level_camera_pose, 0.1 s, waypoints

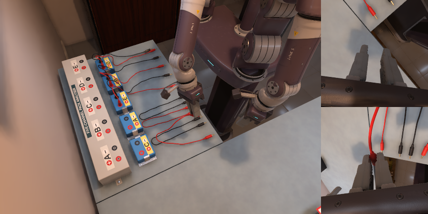R 135 689 421, 29 90 -33, -49 44 76, 11. L 301 671 381, -16 98 8, 42 -1 91, 25. Base. Camera 870, 0 84 54, 100 0 0
R534672355529590467451544576011 L575668345484598508542499591025 B500500500

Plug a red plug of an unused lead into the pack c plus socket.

R518667350497584446441543569000
